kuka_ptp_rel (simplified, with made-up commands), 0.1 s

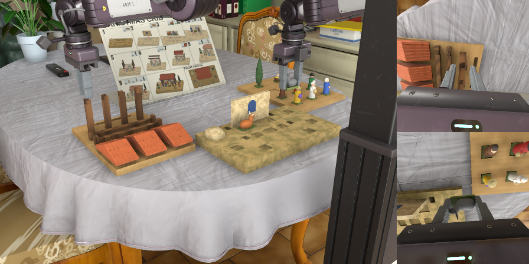R joints -25 4 -12 105 12 -79 1, 306 -179 872, 0 -1 -100, -1 -100 1, 49. L joints 19 4 16 66 15 -85 59, 524 367 907, 0 0 -100, 100 -1 0, 28. Torso joints 945. Base. Camera -487 718 1252, 74 -52 -42, -58 -81 -2

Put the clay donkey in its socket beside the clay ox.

R: PTP_REL {A1 -0.20, A2 2.27, A3 -5.39, A4 0.38, A5 2.89, A6 0.43, A7 2.94}
R: GRIP(39.3)
L: PTP_REL {A1 0.03, A2 0.01, A3 0.00, A4 -0.06, A5 -0.01, A6 0.02, A7 0.00}
